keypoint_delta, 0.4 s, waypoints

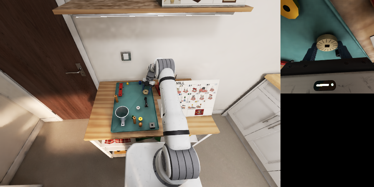R 53 749 659, -24 89 -38, 84 -1 -54, 56. Base. Head -2 50. Camera 1637, 0 76 65, 100 0 0

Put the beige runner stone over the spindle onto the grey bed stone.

R556379484496500551436500520 B500500500
